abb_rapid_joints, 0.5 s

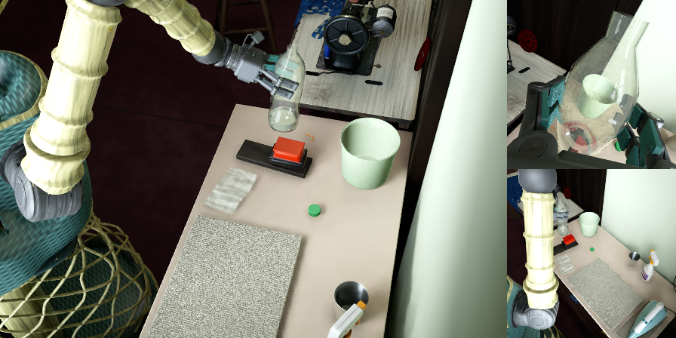R joints 157 4 19 126 70 59 -44, 728 -221 287, 71 -56 -43, -58 -81 10, 78. Torso joints 479. Camera 22 -1206 1351, 33 56 -76, 84 -54 -4
MoveAbsJ [156.6,3.9,19.4,126.3,70.4,59.0,-44.5], vmax, fine, tool0;
g_MoveTo 77.7;
Set_torso [478.7];

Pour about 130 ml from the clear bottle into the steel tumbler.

MoveAbsJ [156.8,7.1,13.1,127.1,87.9,62.7,-58.2], vmax, fine, tool0;
g_MoveTo 74.2;
